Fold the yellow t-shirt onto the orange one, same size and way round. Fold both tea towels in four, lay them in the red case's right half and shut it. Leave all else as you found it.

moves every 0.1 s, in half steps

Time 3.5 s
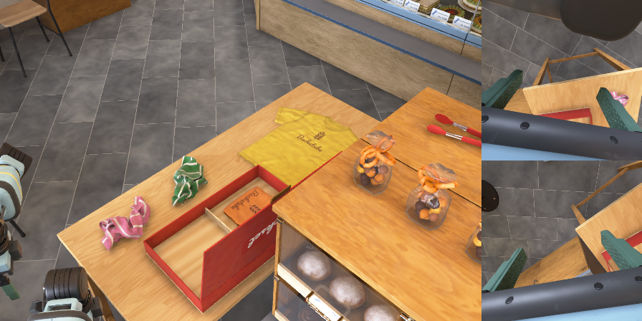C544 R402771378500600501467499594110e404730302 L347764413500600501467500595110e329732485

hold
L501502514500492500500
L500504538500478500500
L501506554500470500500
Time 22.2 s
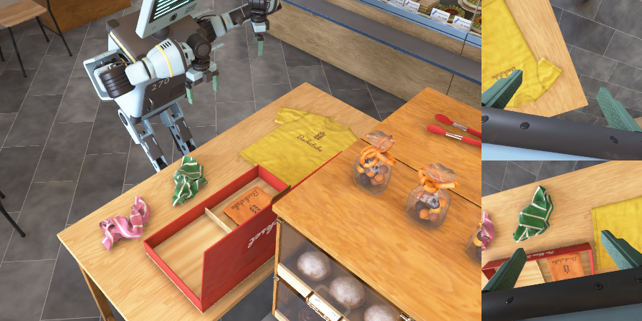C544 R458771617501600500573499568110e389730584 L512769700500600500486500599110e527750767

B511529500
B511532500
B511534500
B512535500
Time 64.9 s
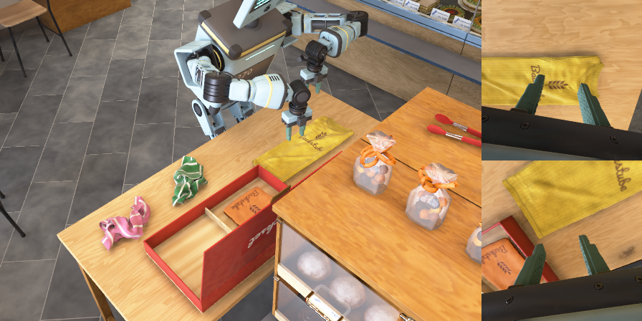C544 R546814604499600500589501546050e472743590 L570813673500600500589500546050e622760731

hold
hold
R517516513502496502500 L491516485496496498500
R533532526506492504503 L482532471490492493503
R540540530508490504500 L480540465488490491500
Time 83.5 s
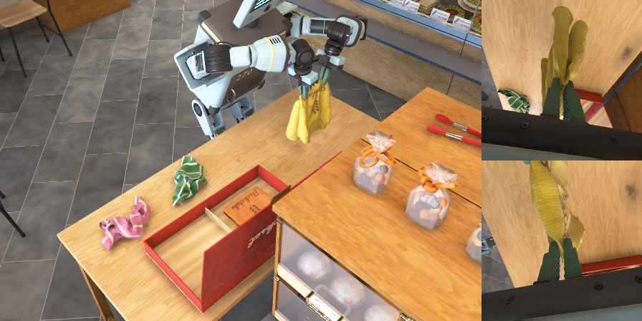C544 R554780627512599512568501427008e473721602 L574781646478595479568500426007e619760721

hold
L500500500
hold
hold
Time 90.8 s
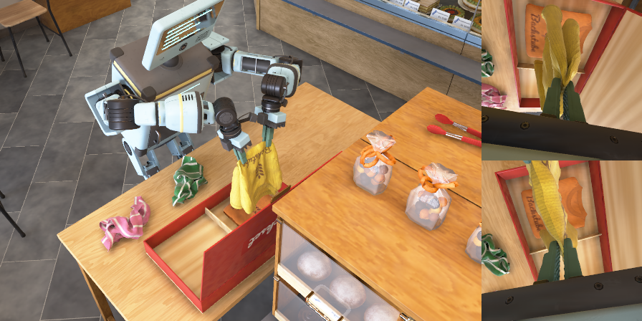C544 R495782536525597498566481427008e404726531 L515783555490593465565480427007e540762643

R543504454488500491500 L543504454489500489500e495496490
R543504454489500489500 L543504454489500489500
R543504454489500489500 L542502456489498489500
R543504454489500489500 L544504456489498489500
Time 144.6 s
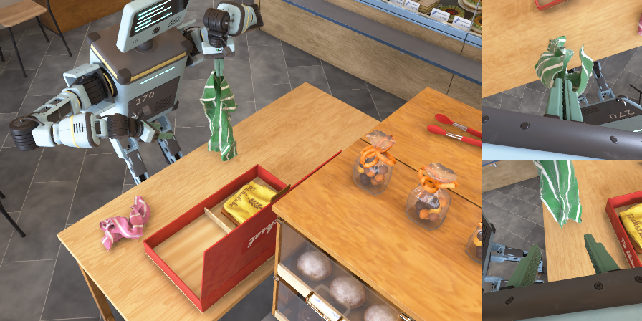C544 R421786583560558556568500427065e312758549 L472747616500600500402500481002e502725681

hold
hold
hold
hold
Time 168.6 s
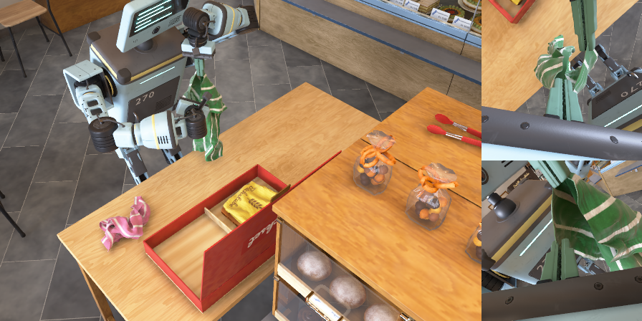C544 R443762608480510597589544514002e378760549 L455747617500600500403500523002e497723675

hold
hold
hold
hold
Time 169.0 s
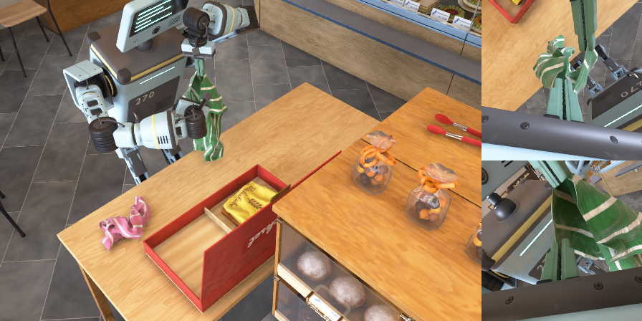C544 R443762608480510597589544514002e378760549 L455747617500600500403500523002e497723675

hold
hold
hold
hold
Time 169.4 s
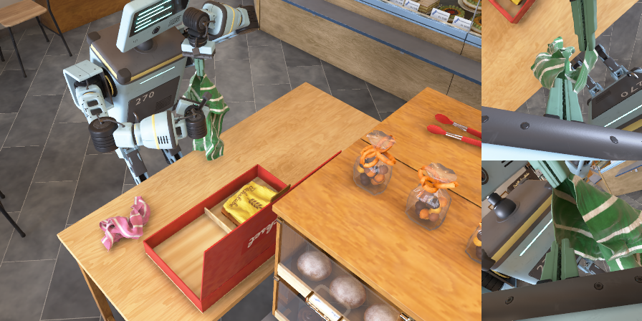C544 R443762608480510597589544514002e378760549 L455747617500600500403500523002e497723675

hold
hold
hold
hold
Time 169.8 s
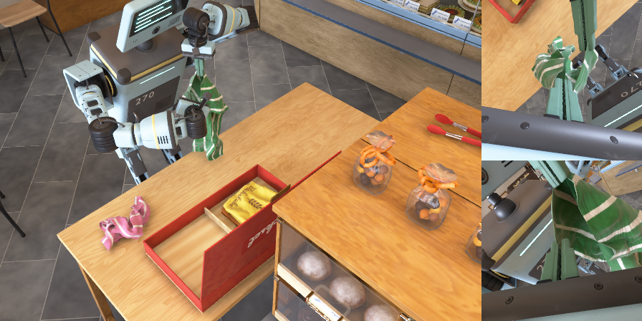C544 R443762608480510597589544514002e378760549 L455747617500600500403500523002e497723675

hold
hold
hold
hold
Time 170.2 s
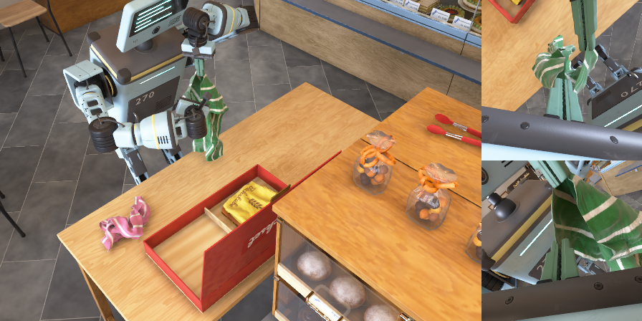C544 R443762608480510597589544514002e378760549 L455747617500600500403500523002e497723675

hold
hold
hold
hold
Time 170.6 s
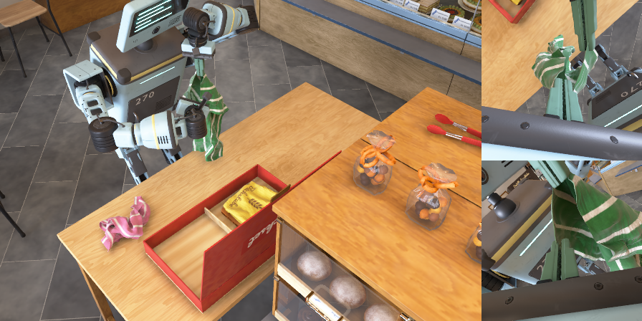C544 R443762608480510597589544514002e378760549 L455747617500600500403500523002e497723675

hold
hold
hold
hold
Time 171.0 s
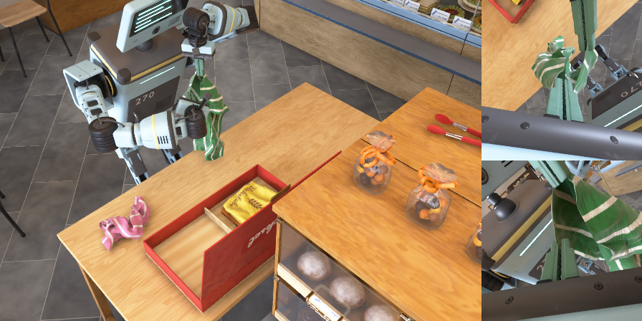C544 R443762608480510597589544514002e378760549 L455747617500600500403500523002e497723675

hold
hold
hold
hold
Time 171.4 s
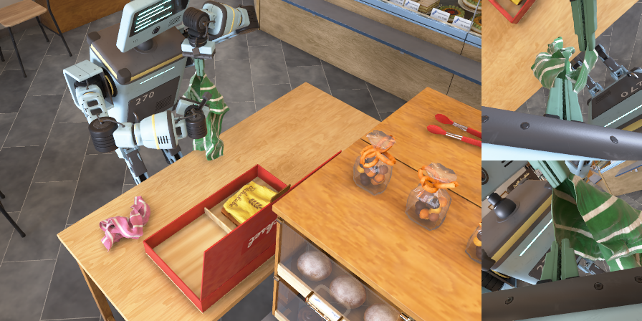C544 R443762608480510597589544514002e378760549 L455747617500600500403500523002e497723675

hold
hold
hold
hold
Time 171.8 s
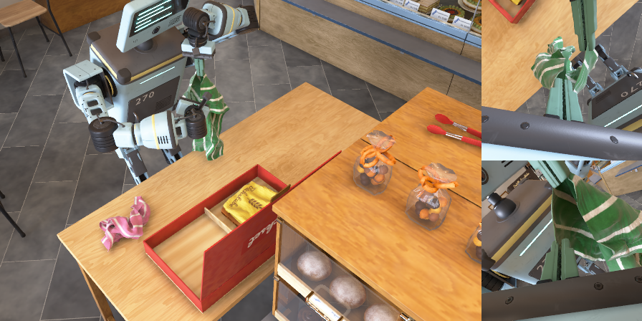C544 R443762608480510597589544514002e378760549 L455747617500600500403500523002e497723675

hold
hold
L500500500500500500515
L500498500500500500531
R498498498 L504498502
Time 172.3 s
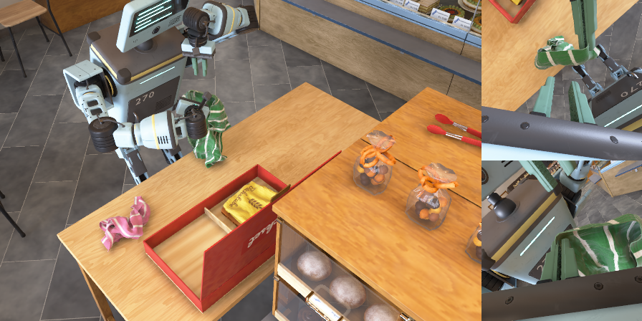C544 R443762608480511597589544514002e378760549 L455747617500600500403500523030e497723675

R498496498 L508498504500500500513
R498492496496502502500 L515500511500490500500
R496492494490506501500 L521500517500480500503
R494490494488506499500 L527498523500476500500
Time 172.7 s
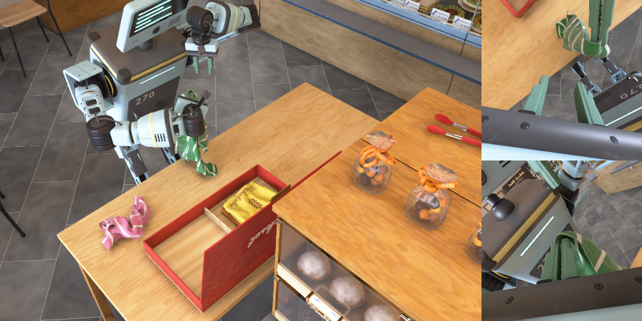C544 R443761607482515597589545509002e376758548 L458747620500600500401500513038e499724678

R494490494488506499500 L531496526502476500503
R494488492488506501500 L531496526502476500500
R495488490488506501500 L531498524500476500503e512496535
R494488492486504499500e486470501 L531500522500476498500
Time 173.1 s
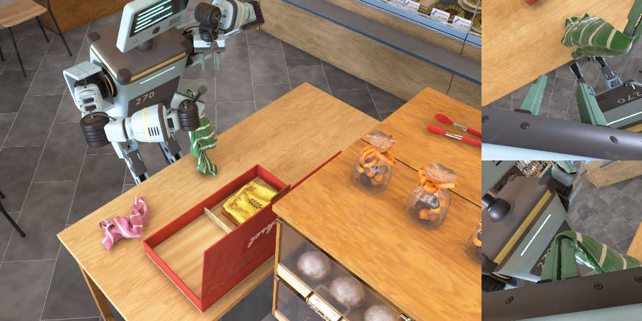C544 R442758605486524596589546501002e373754548 L465746625500600500400500495044e503724685

R496488494486506499500 L531502524500476500500
R496486494486506501500 L527506522500474504500
R498486492484508501500 L525512517500472508500
R500486492482508499500 L523516513499470510500
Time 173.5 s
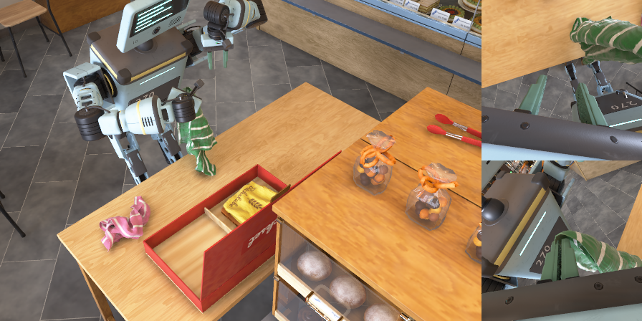C544 R441755604491535593589545491002e370747548 L471748630496600499403496475044e506726692

R498486494482508501500 L521518513499470510500
R498486494482508501500 L521518513497470510500e516514535
R498486492482508501500 L521518515498470508503e514512539
R498486492480508499500 L521518513500472508500e514514535
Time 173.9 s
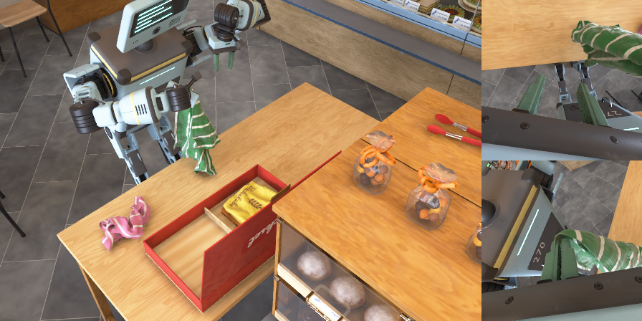C544 R441752602497548588588544480002e367741550 L476752633490599496412489454047e510729699

R498486494482508499500 L521518513499472510500e514518533
R500482494482508501500 L521518513497470510500e514518537
R500486492482508501500 L521520513499470510500e512520535
R498484494482508499500 L523518513499470510500e510518535
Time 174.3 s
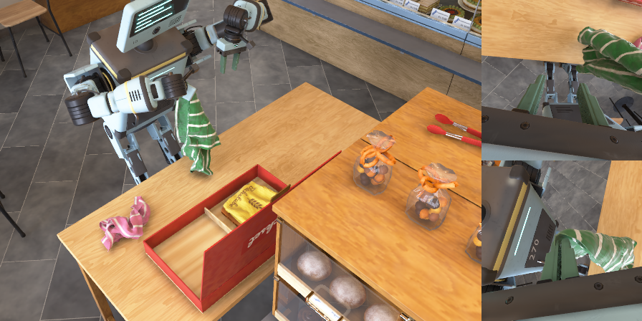C544 R441749601502559580586540469002e365734552 L481756635484598492425483436047e512733707

R498488492482510501500 L523518511497470510500e510520535
R498482492482508501500 L521516511497472510500e508516536
R498484492480508501500 L521520513499472510500
R500484492482508499500 L523520513499470510500
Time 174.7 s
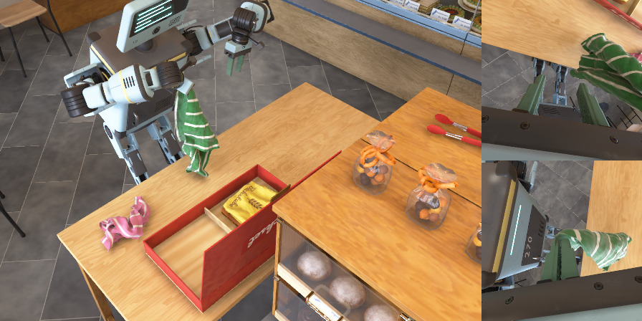C544 R440746599507570571584535458002e363728554 L486760638479597487443477421047e514737714

R498484492482508499500 L523518511498470508500
R498484492482508501500 L523516511498470508500
R498484492482508501500 L521518511499470510503
R498486492482508501500 L519520511499472510500
